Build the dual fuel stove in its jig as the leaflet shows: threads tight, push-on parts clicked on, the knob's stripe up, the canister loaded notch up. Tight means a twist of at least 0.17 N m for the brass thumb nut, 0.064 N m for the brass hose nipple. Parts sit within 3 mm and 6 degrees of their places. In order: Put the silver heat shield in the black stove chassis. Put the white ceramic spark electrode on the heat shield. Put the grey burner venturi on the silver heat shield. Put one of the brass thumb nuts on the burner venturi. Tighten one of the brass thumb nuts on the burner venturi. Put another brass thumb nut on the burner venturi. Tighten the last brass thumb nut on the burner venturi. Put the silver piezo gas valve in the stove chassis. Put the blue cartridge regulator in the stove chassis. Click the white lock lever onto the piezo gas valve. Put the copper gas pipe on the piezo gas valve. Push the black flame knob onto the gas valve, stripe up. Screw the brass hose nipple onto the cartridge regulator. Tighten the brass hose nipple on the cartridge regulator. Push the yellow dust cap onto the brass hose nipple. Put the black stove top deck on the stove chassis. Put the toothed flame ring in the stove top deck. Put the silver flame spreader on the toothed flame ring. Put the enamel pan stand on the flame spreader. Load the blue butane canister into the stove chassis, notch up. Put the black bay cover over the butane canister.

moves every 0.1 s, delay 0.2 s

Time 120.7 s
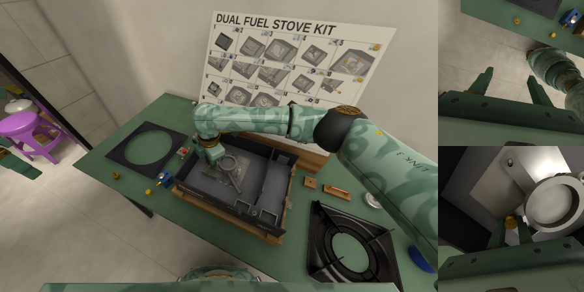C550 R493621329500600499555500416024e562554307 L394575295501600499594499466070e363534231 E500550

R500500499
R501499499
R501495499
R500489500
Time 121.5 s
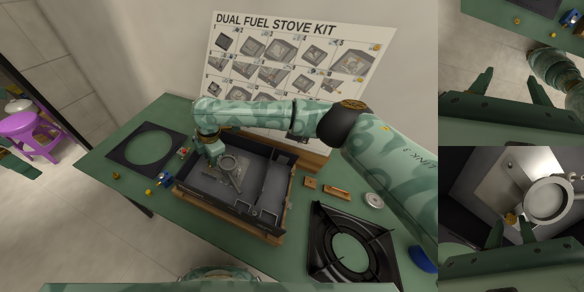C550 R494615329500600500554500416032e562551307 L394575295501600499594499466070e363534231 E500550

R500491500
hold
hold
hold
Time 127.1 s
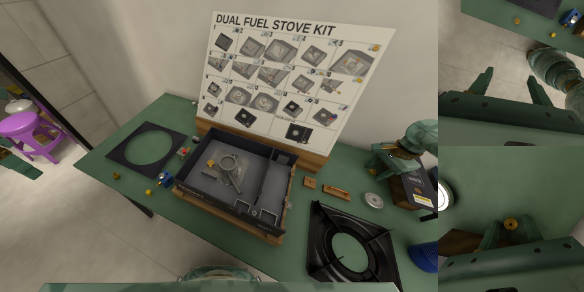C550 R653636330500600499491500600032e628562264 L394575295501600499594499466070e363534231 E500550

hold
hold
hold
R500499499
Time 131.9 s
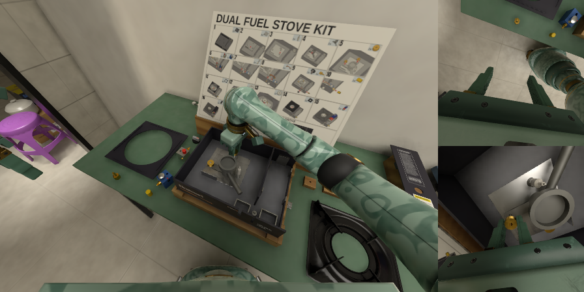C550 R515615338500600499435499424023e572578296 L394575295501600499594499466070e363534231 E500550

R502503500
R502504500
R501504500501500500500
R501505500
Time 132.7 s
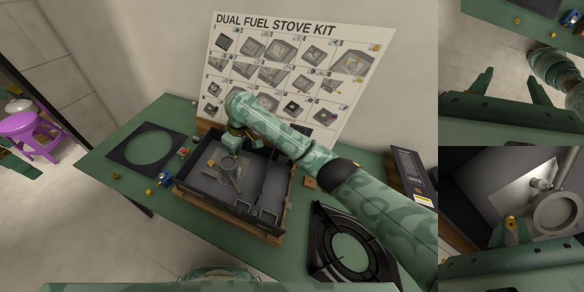C550 R516618338500600500435500424023e572580295 L394575295501600499594499466070e363534231 E500550

hold
R501501500
hold
hold
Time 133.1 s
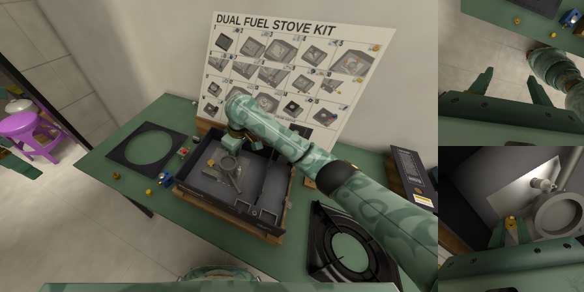C550 R516620338500600500435500424022e571581294 L394575295501600499594499466070e363534231 E500550

R501501500500521500504
R501501500500543500500e502498501
R501501500500553500500
R501501500500553501500
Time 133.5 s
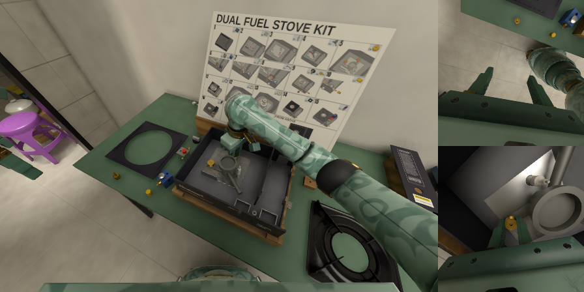C550 R516620338500600500422500438022e572581295 L394575295501600499594499466070e363534231 E500550

R501501500500553501500
R501501500500554500500e503496502
R501501500500554500500
R501501500500554500500
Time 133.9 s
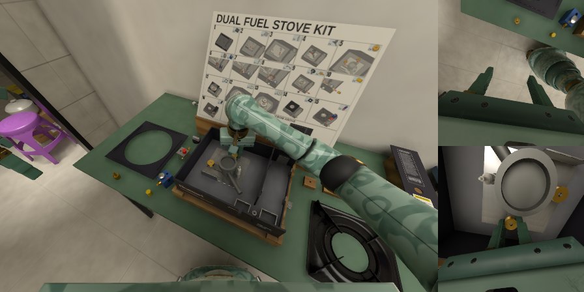C550 R516620338500600500400500510022e573579296 L394575295501600499594499466070e363534231 E500550

R501501500500553500500
R501501500500554500500
R501501500500553500500e503497501
R500501500501554500500
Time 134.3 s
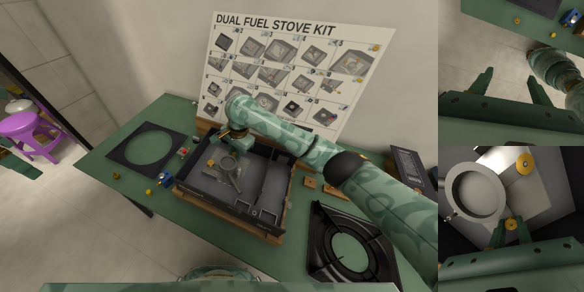C550 R516620338500600500435500576022e575576297 L394575295501600499594499466070e363534231 E500550

R500501500501554500500
R500501500500553501500
R501501500500553501500
R501501500500553501500e503496501
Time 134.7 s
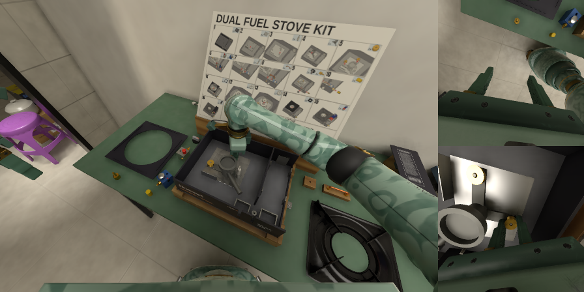C550 R516620338500600500508500600022e576574298 L394575295501600499594499466070e363534231 E500550

R500501500500554500500
R500501500500554500500
R500501500500553501500
R500501500500554500500
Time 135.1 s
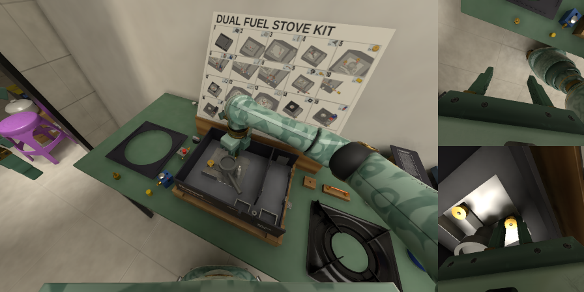C550 R516620338500600500575500566022e577571299 L394575296501600499594499466070e363534231 E500550

R500501500500553500500e502496502
R500501500501553501500
R500501500501554501500
R500501500500553501500
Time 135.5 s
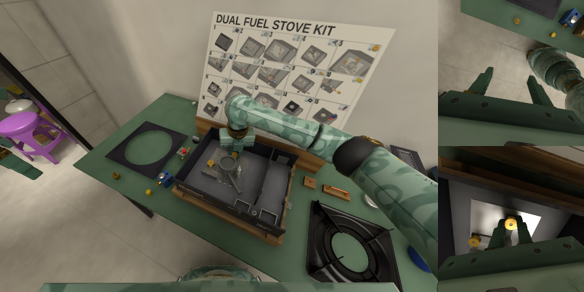C550 R516620338500600499600500495022e578568301 L394575295501600499594499466070e363534231 E500550

R500501500500553501500
R500501500500550500500
R500501500500533500500
hold
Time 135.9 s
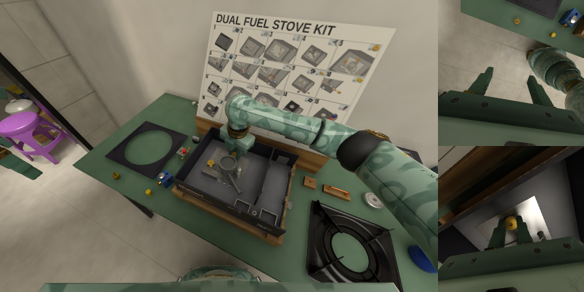C550 R516620338500600500568500427022e579565302 L394575295501600499594499466070e363534231 E500550

hold
hold
R500501500500500500510
hold
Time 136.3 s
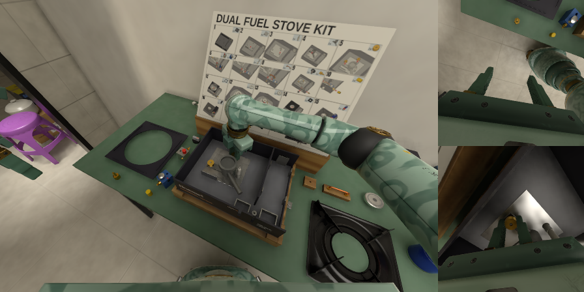C550 R516620338500600499553499415022e579563302 L394575295501600499594499466070e363534231 E500550

hold
hold
R500499499500488500500e500506497
R500499499500467500500
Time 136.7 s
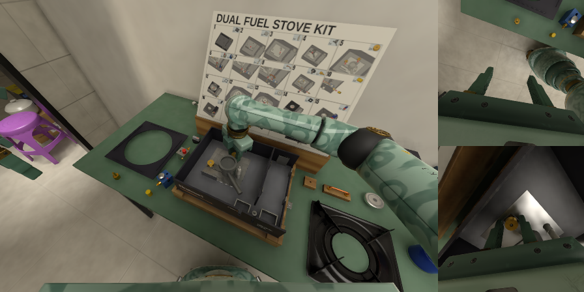C550 R516620338500600499553499415032e579563302 L394575295501600499594499466070e363534231 E500550

R500500500500452500500
R501500500500446500500
R501500500500446500500
R500499500500445500500
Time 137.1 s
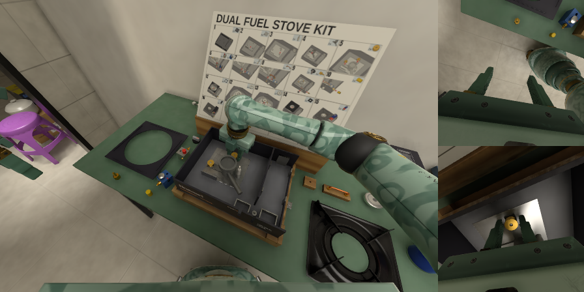C550 R516620338500600499587500451032e578566301 L394575295501600499594499466070e363534231 E500550

R500500499500446500500
R500499500501445500500e498510496
R500500500501445500500
R500500499500445499500
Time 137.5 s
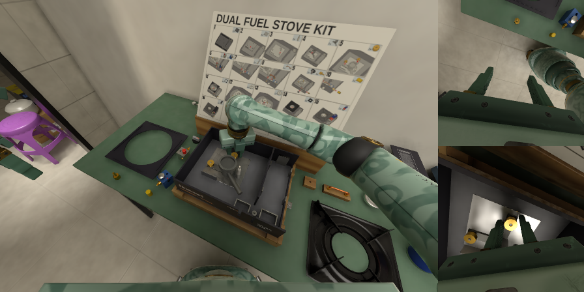C550 R516620338500600500596500528032e578568300 L394575295501600499594499466070e363534231 E500550

R500499499500446499500
R500499499500445499500
R500499500500446500500e496509496
R500500500500446500500
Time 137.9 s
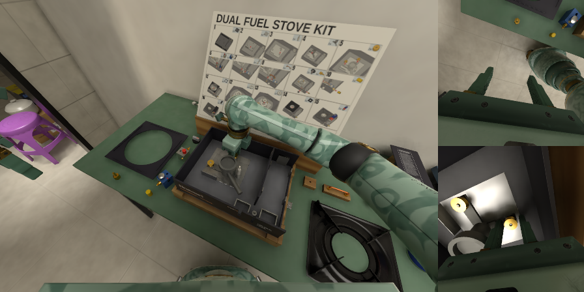C550 R516620338500600500547500588032e577572299 L394575295501600499594499466070e363534231 E500550

R501500500500446500500
R501499500501446499500
R500500499501446499500
R499500499500445500500e495509496
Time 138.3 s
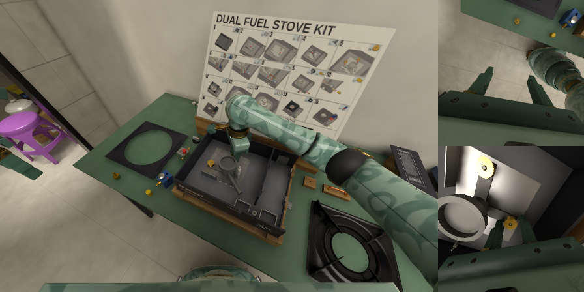C550 R516620338500600500461500592032e575575297 L394575295501600499594499466070e363534231 E500550

R500499500500445500500
R501500500500446500500
R501500500500446499500
R500500500500445499500e495507496
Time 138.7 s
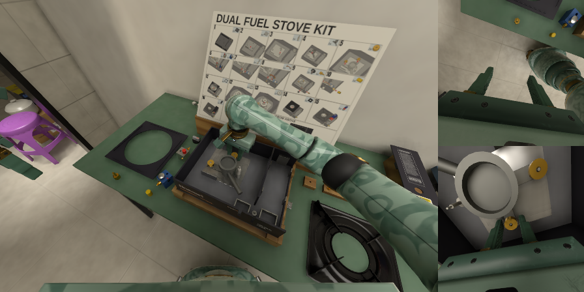C550 R516620338499600500411500546032e574578296 L394575295501600499594499466070e363534231 E500550

R499499499500445500500
R500499499500445500500
R501499500500445500500
R500500500500446500500e495508495
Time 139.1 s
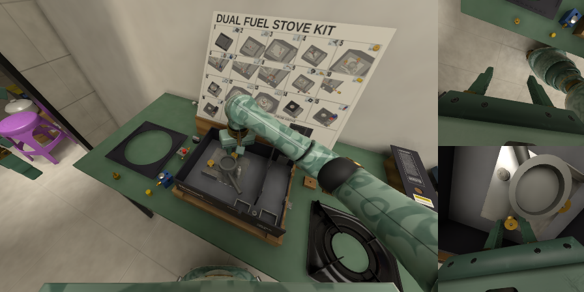C550 R516620338500600499405500468032e572580295 L394575295501600499594499466070e363534231 E500550

R500500499500446500500
R500500499500445500500
R500499500500458500500
R500500500500478500500
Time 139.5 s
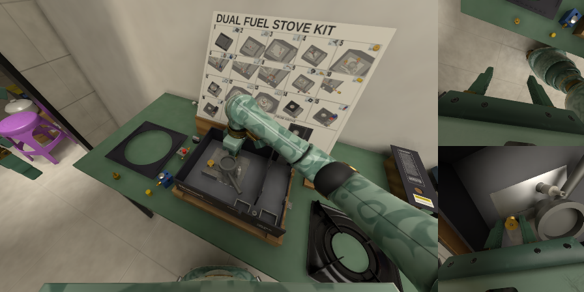C550 R516620338500600499465499406032e570583293 L394575295501600499594499466070e363534231 E500550

hold
hold
hold
R501499500501500500484
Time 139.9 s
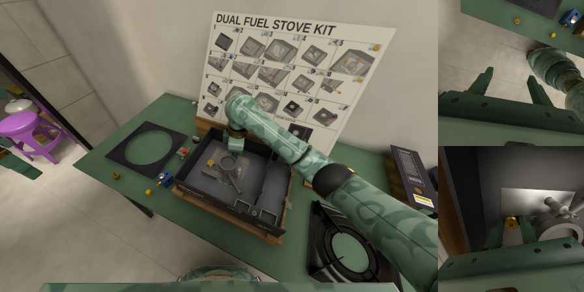C550 R516620338500600499484499401032e570583293 L394575295501600499594499466070e363534231 E500550

hold
hold
hold
R500499500500512500500
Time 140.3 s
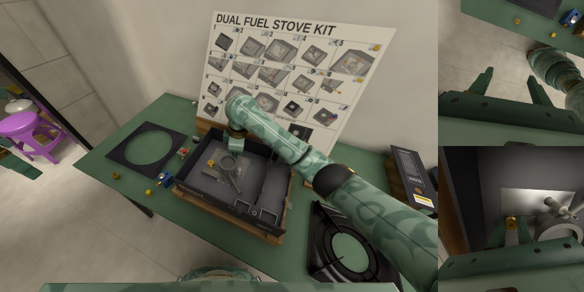C550 R516620338500600500484500401022e570583293 L394575295501600499594499466070e363534231 E500550

R500499500500533500500e501498501
R500499500500549500500
R500499500500554500500
R500499500500555500500
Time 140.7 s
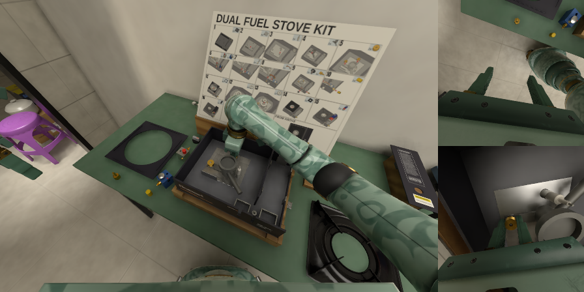C550 R516620338500600500446499416022e570582294 L394575295501600499594499466070e363534231 E500550

R500499500500555500500e504495502
R501499500501555500500
R501499500501555500500
R501499500500554501500
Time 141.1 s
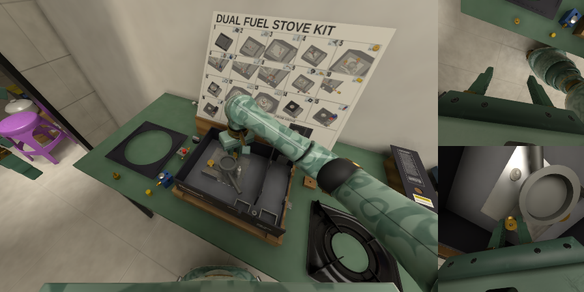C550 R516620338500600500405500470022e572580295 L394575295501600499594499466070e363534231 E500550

R500499500500554501500e504495503
R500499500500554500500
R501499500500555500500
R501499500500555500500
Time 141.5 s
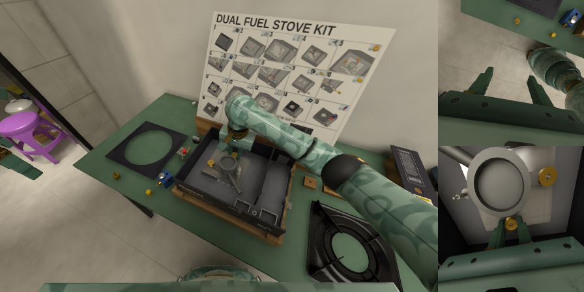C550 R516620338500600500411500546022e574578296 L394575295501600499594499466070e363534231 E500550

R501499500500555500500e503495502
R501499500500555500500
R501499500500554500500
R501499500501554500500
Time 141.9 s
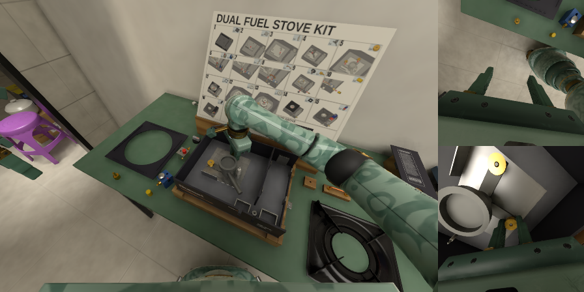C550 R516620338500600500471500596022e575575297 L394575295501600499594499466070e363534231 E500550

R501499500501555500500
R501499500501555501500e503495502
R500499500500555501500
R500499499500554500500
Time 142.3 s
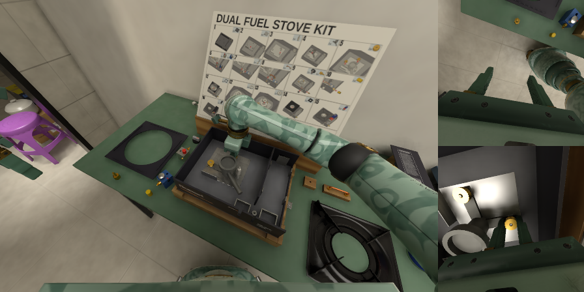C550 R516620338500600500549500587022e577572299 L394575295501600499594499466070e363534231 E500550

R500499499500554500500
R500499499500555501500e503495502
R500499499500554500500
R500499499500555500500
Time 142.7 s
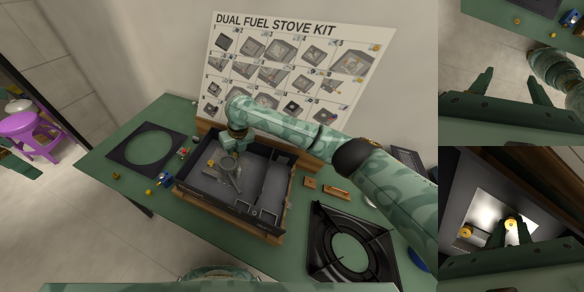C550 R516620338500600500596500527022e578569300 L394575295501600499594499466070e363534231 E500550

R500499499500555501500
R500499499500555501500
R500499499500554500500e502495501
R500499499500543500500
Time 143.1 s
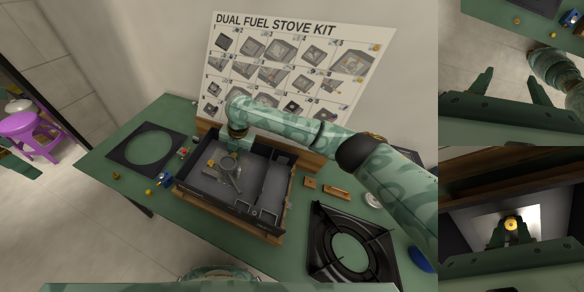C550 R516620338500600499587500450022e578566301 L394575295501600499594499466070e363534231 E500550

R500499499501522500500
hold
hold
hold
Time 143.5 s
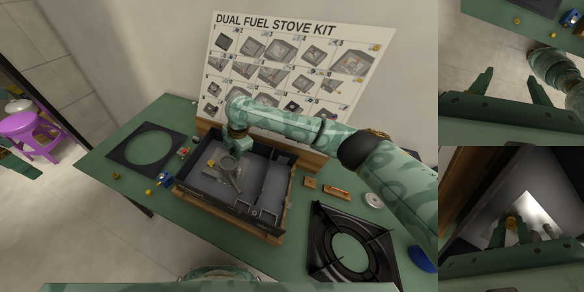C550 R516620338500600500553500415022e579564302 L394575295501600499594499466070e363534231 E500550

R500499499500499501510
hold
hold
hold
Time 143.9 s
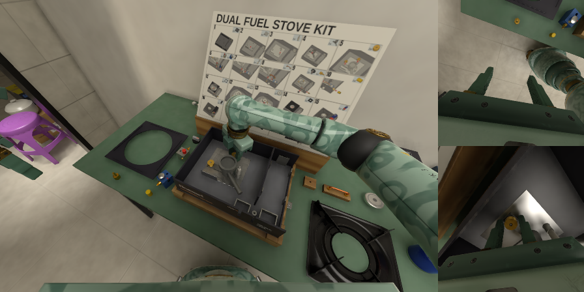C550 R516620338500600500553500415032e579564302 L394575295501600499594499466070e363534231 E500550

R500500500500488500500
R500500500500467499500
R500499500500451499500
R500499500500446500500
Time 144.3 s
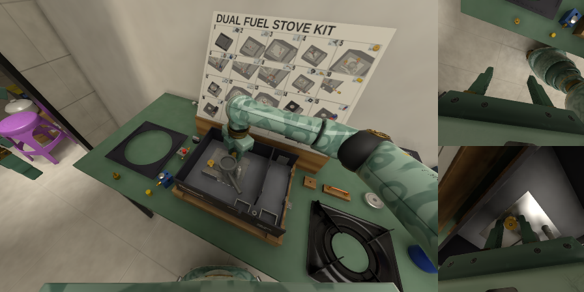C550 R516620338500600500570500429032e579565301 L394575295501600499594499466070e363534231 E500550

R500500500500445500500
R501500500500446500500e498510496
R501500499500446499500
R500500499500446499500
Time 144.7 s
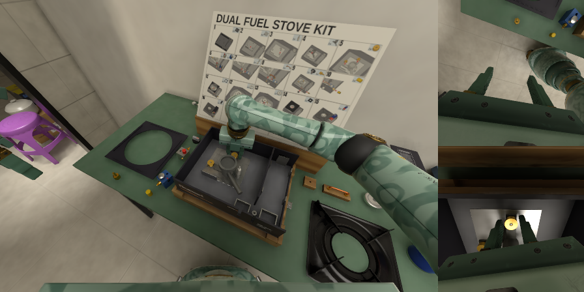C550 R516620338500600500599500489032e578567301 L394575295501600499594499466070e363534231 E500550

R500499500500446500500
R500499500500445500500
R500500500501446500500e497509496
R500500499500445500500
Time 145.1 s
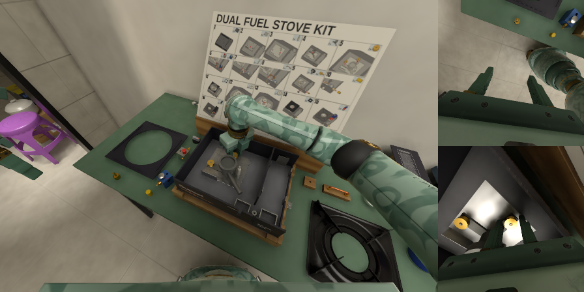C550 R516620338500600499578500563032e577570300 L394575295501600499594499466070e363534231 E500550

R500500499500445499500
R500500500500445499500
R500500500500445500500e497509496
R500499500500446500500
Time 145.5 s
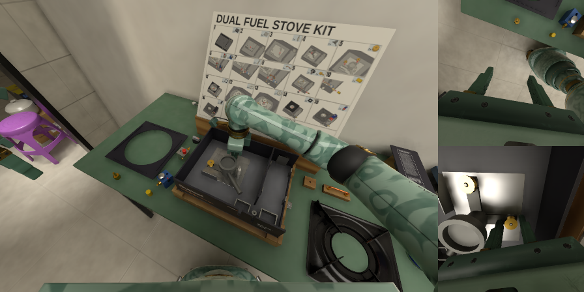C550 R516620338500600500499500600032e576574298 L394575296501600499594499466070e363534231 E500550

R500499499501445500500
R500499499501446500500
R501500500500446499500e496508496
R500500500500445499500
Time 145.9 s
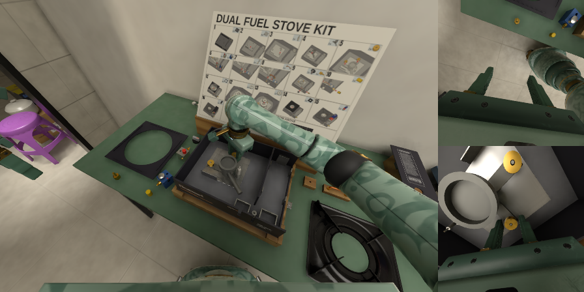C550 R516620338499600500435500576032e575576297 L394575295501600499594499466070e363534231 E500550

R500500500500445500500
R500499500500445500500
R500500499500446500500e495507496
R500500499500445500500
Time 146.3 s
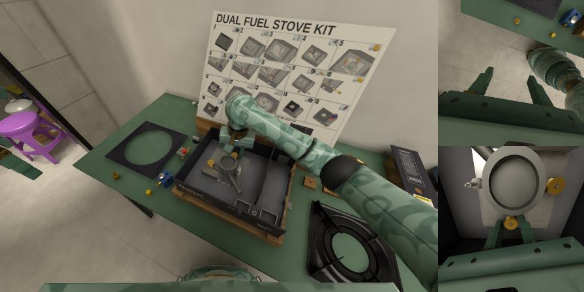C550 R516620338500600500400500507032e573579296 L394575295501600499594499466070e363534231 E500550

R500500499500445500500
R501500500501445500500
R501500500501445500500e495507496
R500499500500446499500
